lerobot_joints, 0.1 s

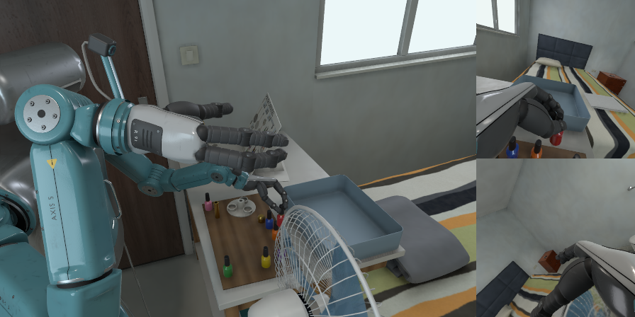R joints 85 39 -14 121 31 -108 116, 521 -299 641, 86 48 -18, 48 -87 -6, 96, tips 15 -12 123, 21 106 124, 4 106 125. L joints 30 15 -21 99 8 -55 81, 628 134 163, 47 -65 -60, -81 -58 0, 9, tips 16 -35 125, 23 -59 125, 6 -59 125. Torso joints 317. Base. Camera 507 -663 805, 0 87 -50, 100 -3 -5
{"right_j1.pos": 85.2, "right_j2.pos": 38.9, "right_j3.pos": -14.2, "right_j4.pos": 120.6, "right_j5.pos": 31.2, "right_j6.pos": -108.2, "right_j7.pos": 115.9, "right_grip.pos": 100, "right_thumb_x.pos": 15.0, "right_thumb_y.pos": -12.0, "right_thumb_z.pos": 123.1, "right_index_x.pos": 21.2, "right_index_y.pos": 105.6, "right_index_z.pos": 124.2, "right_middle_x.pos": 4.0, "right_middle_y.pos": 106.3, "right_middle_z.pos": 125.3, "left_j1.pos": 30.0, "left_j2.pos": 14.9, "left_j3.pos": -21.2, "left_j4.pos": 98.7, "left_j5.pos": 8.5, "left_j6.pos": -54.8, "left_j7.pos": 81.0, "left_grip.pos": 10, "left_thumb_x.pos": 15.5, "left_thumb_y.pos": -34.9, "left_thumb_z.pos": 124.5, "left_index_x.pos": 23.2, "left_index_y.pos": -58.6, "left_index_z.pos": 125.1, "left_middle_x.pos": 6.2, "left_middle_y.pos": -59.4, "left_middle_z.pos": 125.1, "t1.pos": 317.5, "forward.pos": 0.0, "left.pos": 0.0, "turn_left.pos": 0.0}

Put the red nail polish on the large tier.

{"right_j1.pos": 85.3, "right_j2.pos": 38.8, "right_j3.pos": -14.2, "right_j4.pos": 120.6, "right_j5.pos": 31.2, "right_j6.pos": -108.3, "right_j7.pos": 115.9, "right_grip.pos": 100, "right_thumb_x.pos": 15.0, "right_thumb_y.pos": -12.0, "right_thumb_z.pos": 123.1, "right_index_x.pos": 21.2, "right_index_y.pos": 105.6, "right_index_z.pos": 124.3, "right_middle_x.pos": 4.0, "right_middle_y.pos": 106.3, "right_middle_z.pos": 125.3, "left_j1.pos": 27.7, "left_j2.pos": 17.5, "left_j3.pos": -17.7, "left_j4.pos": 107.3, "left_j5.pos": 7.7, "left_j6.pos": -61.8, "left_j7.pos": 83.3, "left_grip.pos": 0, "left_thumb_x.pos": 16.1, "left_thumb_y.pos": -46.4, "left_thumb_z.pos": 121.0, "left_index_x.pos": 22.6, "left_index_y.pos": -54.2, "left_index_z.pos": 123.9, "left_middle_x.pos": 6.0, "left_middle_y.pos": -53.7, "left_middle_z.pos": 122.5, "t1.pos": 317.4, "forward.pos": -0.3, "left.pos": -0.1, "turn_left.pos": 0.0}
